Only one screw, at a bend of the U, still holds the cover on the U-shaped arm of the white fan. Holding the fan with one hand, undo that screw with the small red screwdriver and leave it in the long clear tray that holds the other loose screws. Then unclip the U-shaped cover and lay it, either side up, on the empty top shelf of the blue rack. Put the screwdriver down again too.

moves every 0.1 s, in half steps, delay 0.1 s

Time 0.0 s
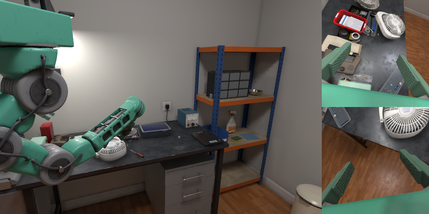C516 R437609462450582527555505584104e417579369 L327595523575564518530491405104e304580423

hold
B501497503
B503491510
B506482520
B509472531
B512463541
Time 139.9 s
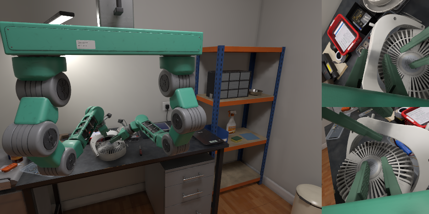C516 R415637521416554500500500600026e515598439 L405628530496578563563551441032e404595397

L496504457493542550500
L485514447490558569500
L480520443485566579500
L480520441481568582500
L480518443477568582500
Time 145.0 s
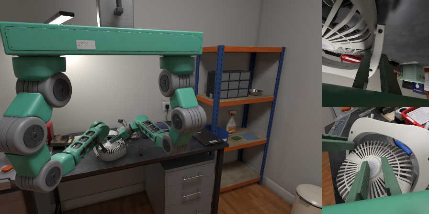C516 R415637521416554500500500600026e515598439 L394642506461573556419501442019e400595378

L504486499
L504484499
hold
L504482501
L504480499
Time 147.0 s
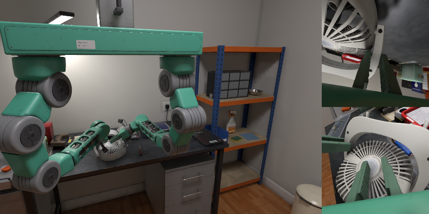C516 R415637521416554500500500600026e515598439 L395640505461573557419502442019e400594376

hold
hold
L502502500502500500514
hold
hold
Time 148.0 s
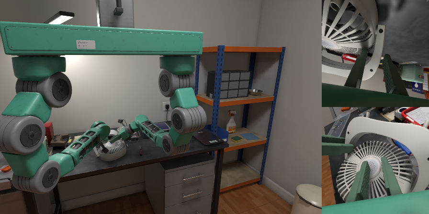C516 R415637521416554500500500600026e515598439 L396641505461572557419503442033e399595376

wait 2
L505494493
L516482484
L524474485497506504500
L525472493495516509500
L523472511491532519500
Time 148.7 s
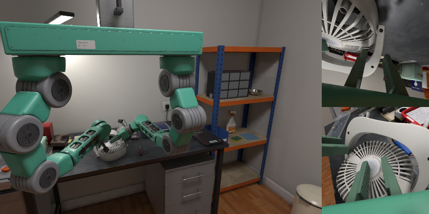C516 R415637521416554500500500600025e515598439 L398637503461572557418502443033e398594375

L518472531485554534500
L519470549482570546500
L519470553481576552500
L521466555482578556500
L519468555484578560500
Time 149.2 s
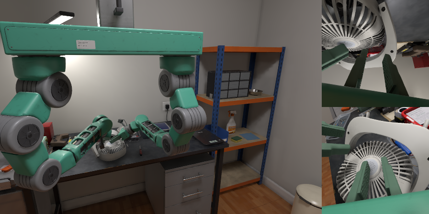C516 R415637521416554500500500600026e515598439 L403630512469569565406469488033e399594379

L519468553486574559500
L517472549488568557500
L511484540492552543500
L496504530497528524500
L490516517499510510500
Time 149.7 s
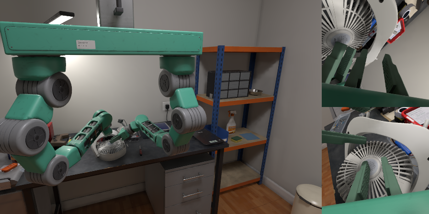C516 R415637521416554500500500600026e515598439 L407623525478564573441432542033e402595386

L493512505
hold
hold
hold
L498506502
L493512507
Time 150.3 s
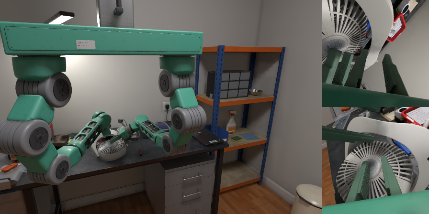C516 R415637521416554500500500600026e515598439 L406625527479564574446429545033e402596388

L491516509500502500500
L491514507
L494514503
L494510503
hold
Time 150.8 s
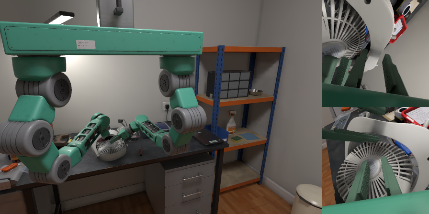C516 R415637521416554500500500600026e515598439 L404628529479564574446429546033e403596389

hold
hold
L502502498500500500477
hold
hold
L500500500
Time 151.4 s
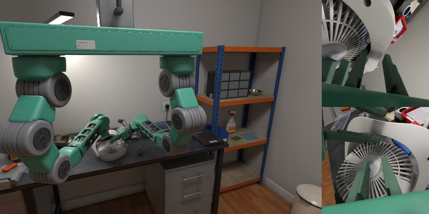C516 R415637521416554500500500600026e515598439 L403629529479564574446429546033e403597389

hold
hold
hold
hold
hold
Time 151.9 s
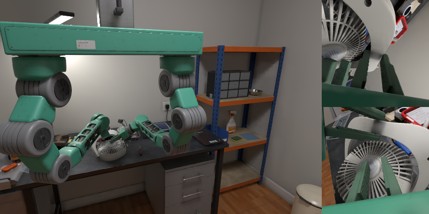C516 R415637521416554500500500600026e515598439 L403629529480564574446429546023e403597389

hold
hold
hold
L505494495504500503500
L507490491507500507500
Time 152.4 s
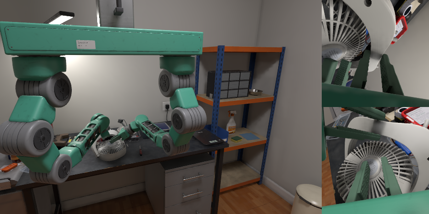C516 R415637521416554500500500600026e515598439 L403629529480564574446429546023e403597389

L512488489511500512500
L512488489511500512500
L512490489509500511500
L511492491509500509500
L509492491507500507500
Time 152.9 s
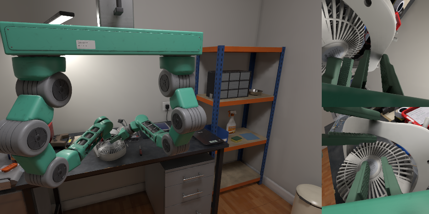C516 R415637521416554500500500600026e515598439 L405627527473555579454420539023e402597385

L507494493505500505500
L505498497
L502500498
hold
hold
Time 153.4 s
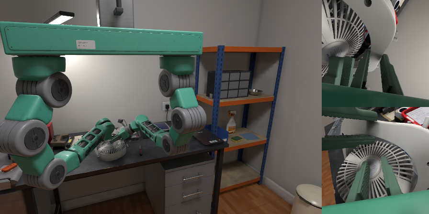C516 R415637521416554500500500600026e515598439 L406626527471551581457418537023e401597384

hold
R506502497501500496516
R514482500503498496500
R537460509512490502500 L500500500
R560446520523480507500
R573444526533470511500
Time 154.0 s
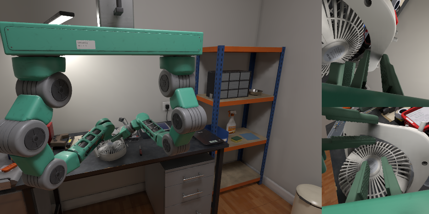C516 R418634521416554499497497600026e515597438 L406626527471551581456418537023e401597384

R570442532540462514500
R543446540550450515500
R515454551562438517500
R494460556568434520500
R488462555567434523500
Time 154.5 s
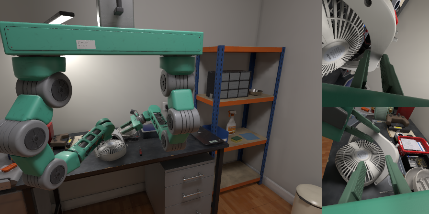C516 R431621530413547486464457583042e512597448 L406626527471551581456418537023e401597384

R486462555569436530500
R485464552566438533500
R474476543566440531500
R457488530570440532500
R434506513571440528500
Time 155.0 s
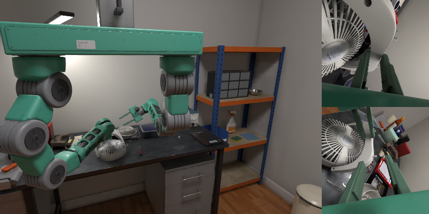C516 R427612543416540463451414516042e505590476 L406626527471551581456418537023e401597384

R415522498571438526500
R408530493571438526500
R411532490565440527500
R428530484552452521500
R447532474534466515500
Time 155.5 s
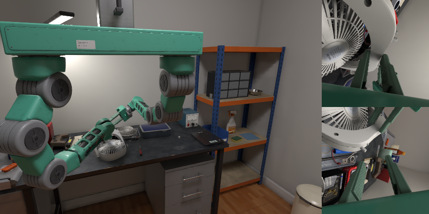C516 R407617544431549447485418444042e490580492 L406626527471551581456418537023e401597384

R467536463517484508500
R482538457506496503500
R495530461
R506518473
R506506489
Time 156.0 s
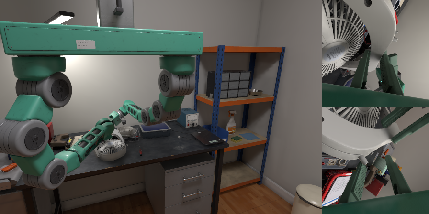C516 R399626535436553444501428431042e486583489 L406626527471551581456418536023e401597384

R503504496
hold
R500500500
hold
R502500498
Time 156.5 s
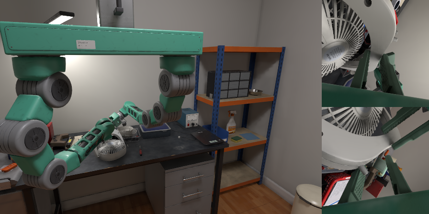C516 R400627533436553445500428431042e487585487 L406626527471551581456418537023e401597384

R505504493 L500500498
R507506491
R505508491
R505508495
R505510497500498498500
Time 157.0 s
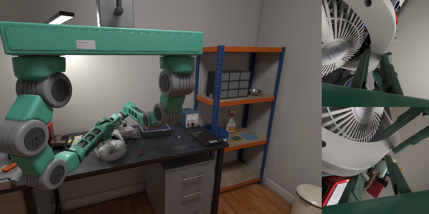C516 R401628532436553445500428431042e488586485 L406626526471551581456418536023e401597384

R506512497 L500496502
R507516495 L501490504502500500500
R509518493 L503484506504500501500
R509522491501498496500 L503478508506500499500
R509524491501498494500 L503474510
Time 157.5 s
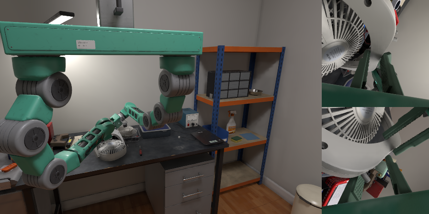C516 R401628532436553444501428431042e489586485 L407626527472552581456418537023e401597384

R508526489 L502470512
R510528489 L502468514508500501500
L502466514
R508530487501496494500
L501474510508500501500
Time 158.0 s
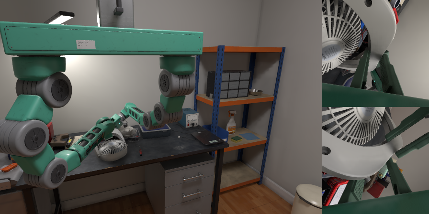C516 R402629532436553444500427431042e489586485 L407624527472552581455419537023e401597385

L497478510
hold
hold
hold
hold
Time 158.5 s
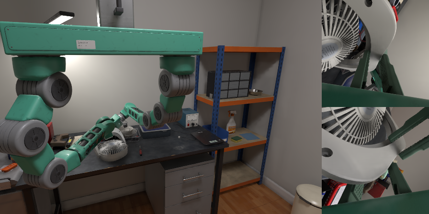C516 R402629532437553444499427432042e488586486 L408624527473551581456418537023e401597385

hold
R503508494500498500500 L497490504504500501500
R500500500500500500500 L502496498500500500500
R495494503 L503498494
R493492507 L505496493500500500500
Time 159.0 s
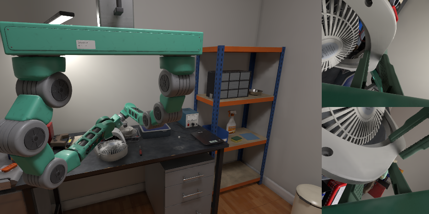C516 R402629532437553443499426432042e488586486 L408623527473551581456418537023e401597384

R491490509 L506496489
R490490511 L508488489
R492486513 L510482487
R492486515 L512476489
R496486518 L511470491
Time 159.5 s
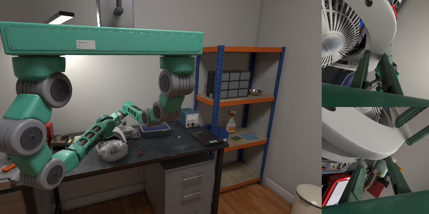C516 R400626534437553444499427432042e486583488 L410620524473551581456418537023e400596383

R499484520 L509466493
R505486519 L507468495
R506488513 L505476497
R505494507 L502486498
L500494500
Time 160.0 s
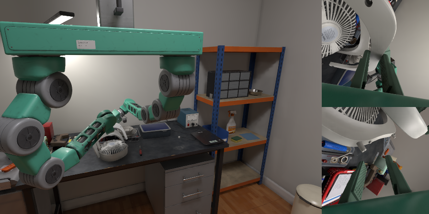C516 R400623538437553444499427432042e485580492 L412613523473551581456418537023e399595383

hold
R500500500
hold
hold
hold
L498500502
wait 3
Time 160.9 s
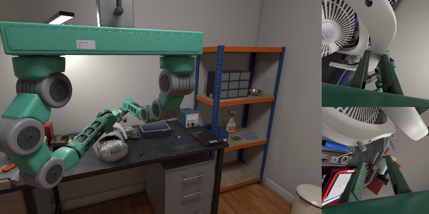C516 R400623538437553444499427432042e485579492 L411613523473551581456418537023e400595383

R500500500500500500472 L494480485501496494500
L484458470500490488500
L474434452499486482500
L468420441499480476500
L467412435501472464500
R502498500502502498500 L465408431501464450500
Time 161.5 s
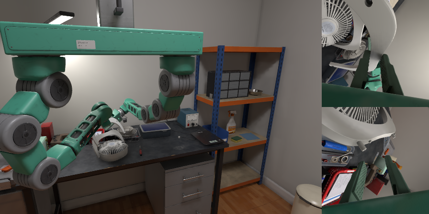C516 R400623538437553444499427432036e485579492 L407601515472555579443424533023e398592378

R504486503513510492500 L465408431500460441500
R507476505527520483500 L465408429501456437500
R512474498538528477500 L465408429498454439500
R517482490542532472500 L465408429498452441500
R519498476547534470500 L467410431498450443500
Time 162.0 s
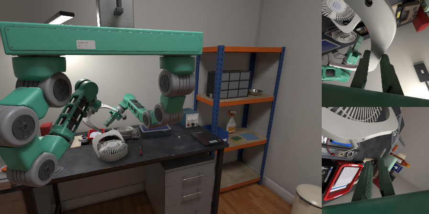C516 R402619539437568461483440422014e489586483 L398578497476567570408462505023e400585373

R523512469547536470500 L469414435497450447500
R528522461547536470500 L473428446496458457500
R527520463546536472500 L481448461496470469500
R522518471540530475500 L489472480498482484500
R517520482531522482500
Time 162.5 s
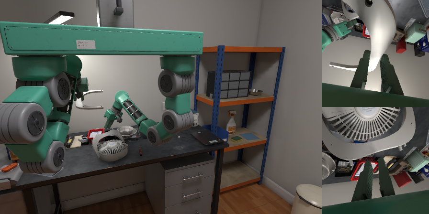C516 R408621531454588512447483417014e497598458 L392558482482578560405501470023e405580381

R505524497518512488500 L498498500
R495526505
R488524511e493510505 Le497534548
R488522511500500500500 Le497534548
R486518510 Le499534548
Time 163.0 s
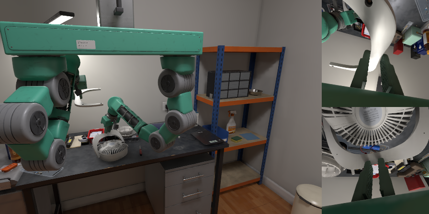C516 R409627530464589529438500422014e499601453 L391557481482578560406504467023e405579382

R487520508 Le499534548
R487520508 Le497534548
R489518509
R493512505
hold
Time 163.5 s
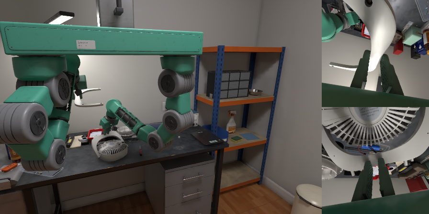C516 R405631532464588529438500422014e497601454 L391557481482578560406504467023e405579382

hold
R500502500 Le499534548
Le499534548
hold
hold
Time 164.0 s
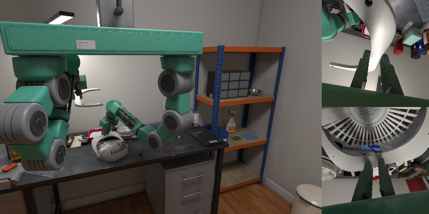C516 R405632532464588529438500422013e497601455 L391557481482578560406504467023e405579382

hold
R495506503
R491512507
R486520510
R484524512
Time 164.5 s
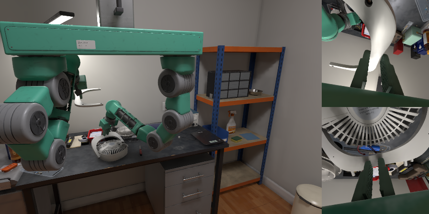C516 R404633533464588529438500422013e496601455 L391557481482578560406504467023e405579382

R486526512
R486526510
R489524509
R489524507
R491520507
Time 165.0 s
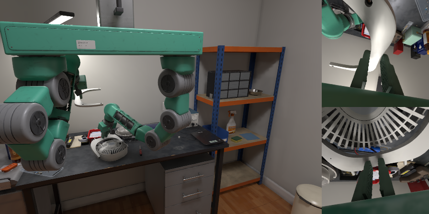C516 R401639536464589529438500422013e494600457 L391557481482578560406504467023e405579382

R493520505
R495516503
R498512502
hold
R500502500
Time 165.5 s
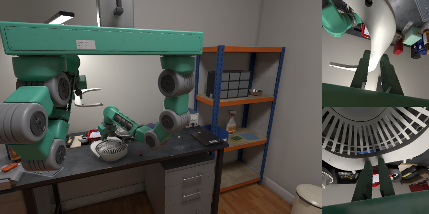C516 R399643537464588529438500422013e493600458 L391557481482578560406504467023e405579382

hold
hold
R505480497
R511458491
R520438487
R529436482
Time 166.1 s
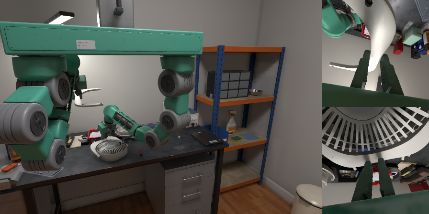C516 R400639536464588529438500422014e494600457 L391557481482578560406504467023e405579382

R547440478500506500500
R568452477500510500500
R589464472500512500500
R599470471502514500500
R605474470502516500500
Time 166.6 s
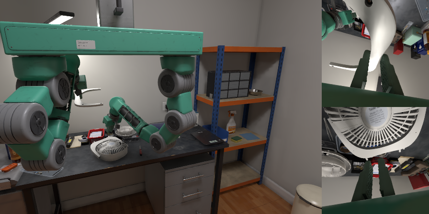C516 R414625531465588532433500425014e502601451 L391557481482578560406504467023e405579382

R605476470500516500500
R605474468500516502500
R603474470502516502500
R601476472502514500500
R597478473500514500500
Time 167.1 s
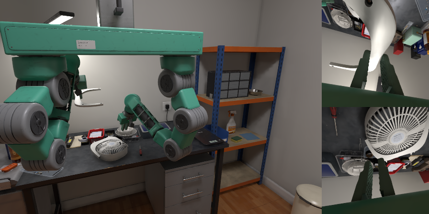C516 R441618523468587537424500435014e519602435 L391557481482578560406504467023e405579382

R578482478500512500500
R557488484500510500500
R529494492 L500500500
hold
hold
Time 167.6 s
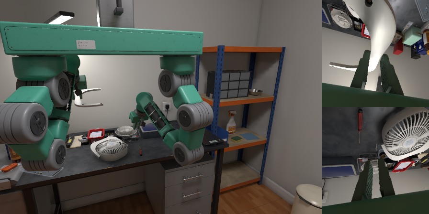C516 R458614517471587541418500442014e527599422 L391557481482578560406504467023e405579382

hold
hold
hold
B500496500
B501491500
B501486500
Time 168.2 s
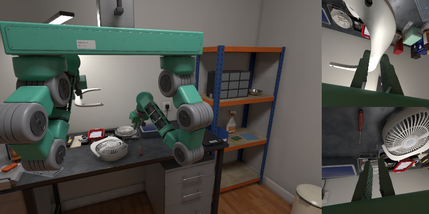C516 R459614518471587540418500442014e527599423 L391557481482578560406504467023e405579382

B501481500
B501476500
B501472500
B502467501
B502462501
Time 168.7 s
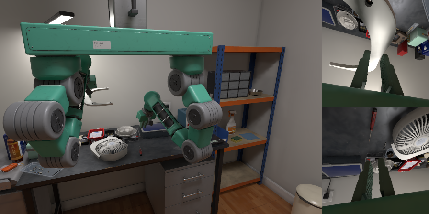C516 R470614523471587540418500442014e537599427 L403557486482578560406504467023e415579386

B502458500
B502455500
B503451501
B503447501
B503444500
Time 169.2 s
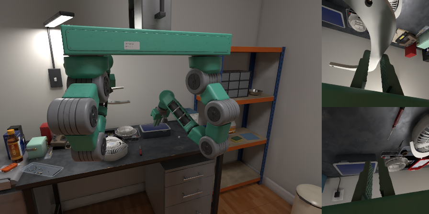C516 R491614532471587540418500442014e558599436 L424557496482578560406504466023e436579395

B503440500
B503438501
B503435501
B504433501
B504431501
